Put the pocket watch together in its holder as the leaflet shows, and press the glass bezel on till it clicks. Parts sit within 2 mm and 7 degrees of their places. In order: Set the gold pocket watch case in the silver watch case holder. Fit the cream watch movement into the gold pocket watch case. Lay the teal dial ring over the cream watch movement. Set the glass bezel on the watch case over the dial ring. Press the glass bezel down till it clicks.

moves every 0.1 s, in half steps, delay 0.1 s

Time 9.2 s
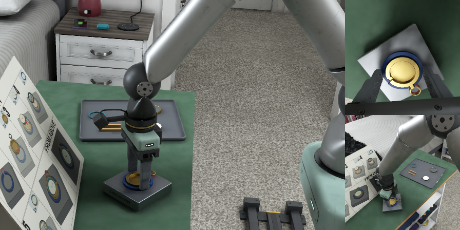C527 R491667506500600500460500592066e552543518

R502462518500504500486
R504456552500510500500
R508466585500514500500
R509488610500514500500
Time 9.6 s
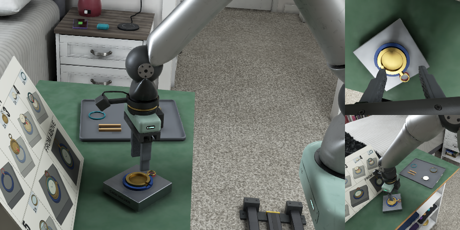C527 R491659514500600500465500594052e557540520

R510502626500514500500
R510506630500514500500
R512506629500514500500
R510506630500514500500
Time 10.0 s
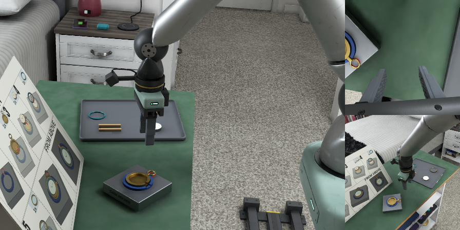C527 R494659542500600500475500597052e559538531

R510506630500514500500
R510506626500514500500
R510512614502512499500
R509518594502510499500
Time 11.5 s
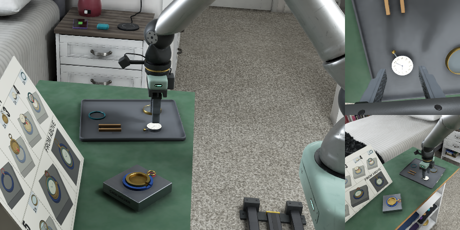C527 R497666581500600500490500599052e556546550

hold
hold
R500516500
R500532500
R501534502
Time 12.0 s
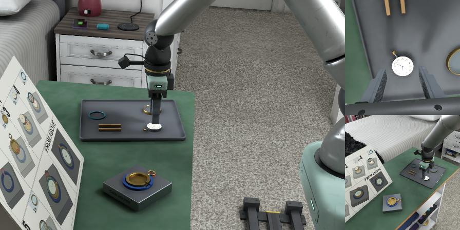C527 R497668581500600500490500599052e555547551

R501526502
R500514500
hold
hold
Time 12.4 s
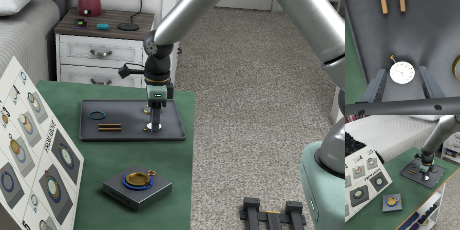C527 R497674581500600500490500599052e552549552

R500500500
R500502500500500500483
hold
R500500500
hold
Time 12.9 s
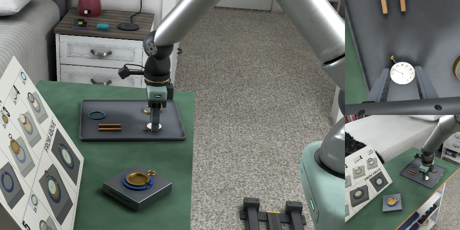C527 R497674581500600500490500599039e552550552

R500496500
R500484500500496500494
R501466497500490500500
R499446487500468500500
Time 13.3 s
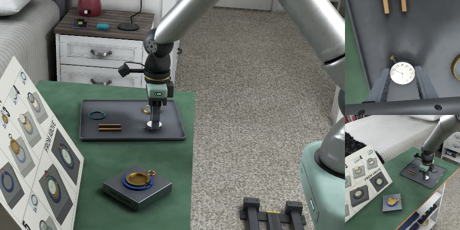C527 R497671581500600500488500599039e553549552

R497436469500444500500
R495454435500432500500
R491480402500428500500
R490494386500428500500
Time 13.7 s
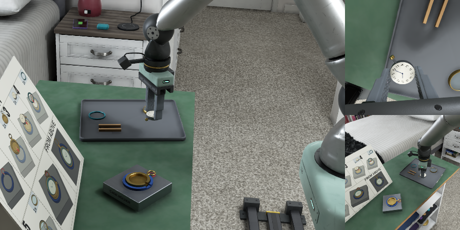C527 R496661570500600500447500585039e560542549

R490494386500428500500
R489494384500426500500
R489494384500426500500
R490494386500428500500
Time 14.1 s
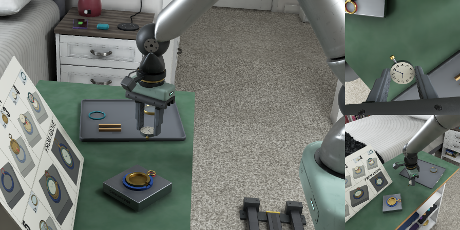C527 R494659544500600500409500542039e561540541

R492494385499428498500
R490494386499428498500
R491498390498430501500
R493506408498442501500
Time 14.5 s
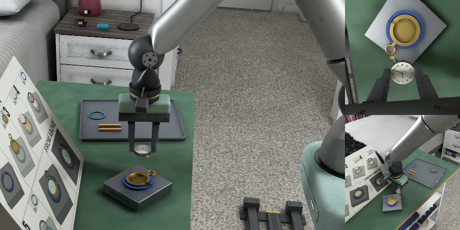C527 R492658519500600500401500487039e558540535

R494516433500456500500
R496522463500476500500
R499522487
R501514497
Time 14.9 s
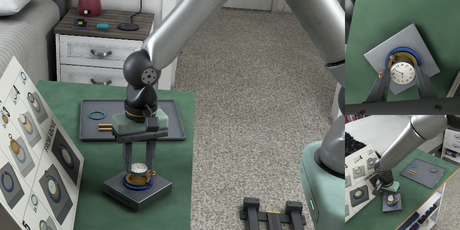C527 R490662506500600500408500461039e553543532

hold
hold
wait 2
R499506503
R498512504
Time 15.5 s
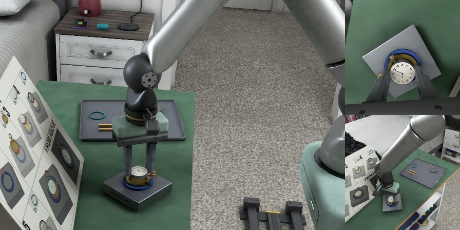C527 R491663506500600500408500461039e552543532

R498514501
R500512500
R500512500
R500510500
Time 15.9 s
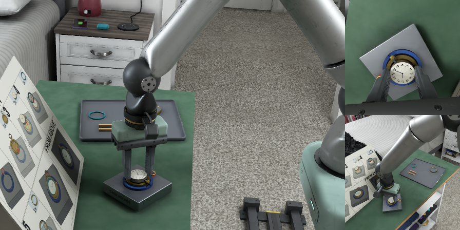C527 R490666507500600500408500461039e551545532

R500506500
hold
hold
R500500500500498500512
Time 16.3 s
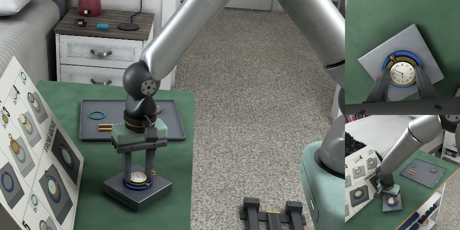C527 R490667507500600500408500461039e550545532

hold
hold
hold
R500498500500502500500
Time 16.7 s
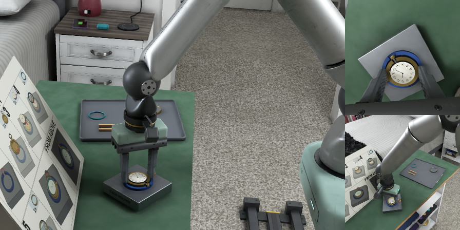C527 R490667507500600500408500460051e550545532

R500484500
R499470506500508500500
R491458527500528500500
R479456550500546500508
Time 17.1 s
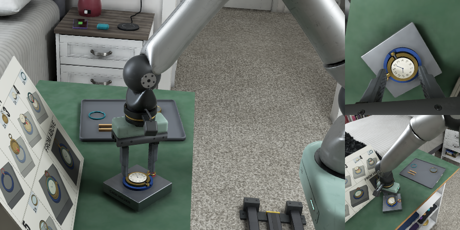C527 R490663508500600500406500466051e552544532

R470474580500556500500
R458496604500560500500
R456506615500560500500
R456506615500560500500
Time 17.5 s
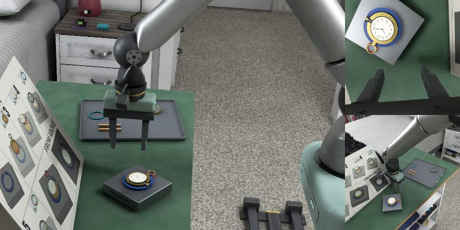C527 R482658527500600500400500509059e554543536

R456504615500560500500
R456506615500560500500
R455506613500560500500
R456506615500560500500
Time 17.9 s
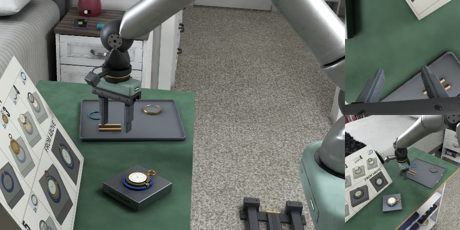C527 R473659553500600500415501553059e549550544

R457506613501560502500
R457504613501560502500
R455504610500558500500
R458508606500554500500
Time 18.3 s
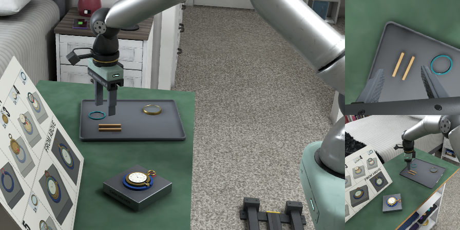C527 R463660578500600499449501586059e542561552

R466522585503544501500
R478534559503532501500
R487534529500516500500
R496526512
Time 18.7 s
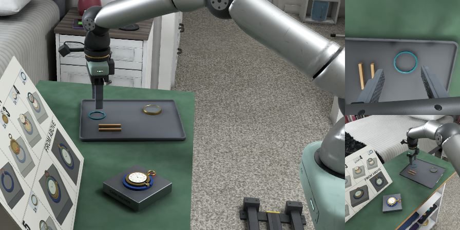C527 R457665595501600500477500597059e535576559

R498514501501500502500
hold
hold
hold
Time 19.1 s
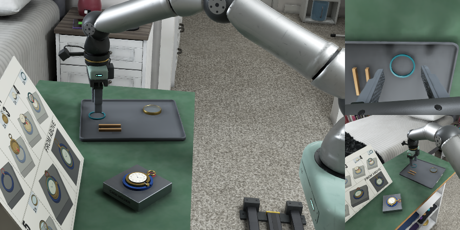C527 R456668596500600500477500597059e534579560

R500514500
R502528499
R502532499
R500526500
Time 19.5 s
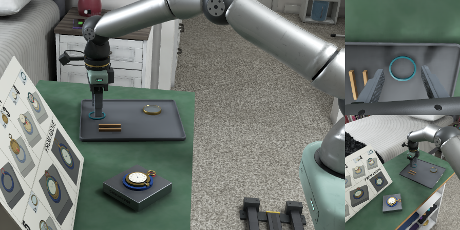C527 R457672595500600500477500597059e533580560

R501516502
hold
hold
hold
R499500498500500500484
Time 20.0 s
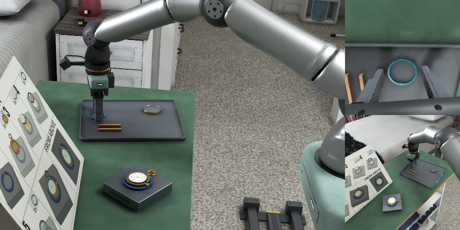C527 R457675596500600500477500597059e533582560

hold
R500500500
hold
R500498500
R500484500500500500496
